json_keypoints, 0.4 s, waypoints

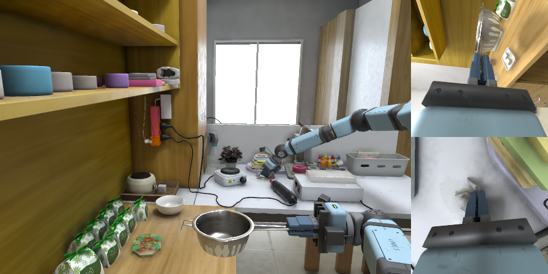R 544 -861 18, 47 -28 -84, -51 -86 0, 2. L 510 83 215, 100 9 -3, -3 0 -100, 4. Camera 596 695 535, 17 -96 -20, -98 -18 0
{"right": {"points": [487.3, -827.9, 118.0, 549.4, -851.6, 17.6, 538.4, -870.4, 17.5]}, "left": {"points": [390.6, 72.6, 217.9, 509.8, 83.1, 203.0, 510.4, 83.2, 226.5]}}

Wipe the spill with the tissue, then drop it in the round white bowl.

{"right": {"points": [525.8, -829.7, 116.4, 586.8, -854.2, 15.5, 576.6, -871.4, 15.5]}, "left": {"points": [391.1, 71.5, 217.3, 510.4, 82.0, 204.6, 510.8, 82.0, 224.6]}}
